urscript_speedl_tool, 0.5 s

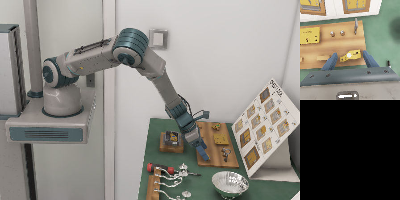R 251 742 1247, 57 82 -3, -5 0 -100, 74. Base. Camera 779, 2 39 92, 100 -4 0

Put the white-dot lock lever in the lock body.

speedl(in_tool([-0.004, 0.000, 0.006, 0.00, 0.00, 0.00]), a=5)
rq_move(176)
set_base([0.000, 0.000, 0.000])
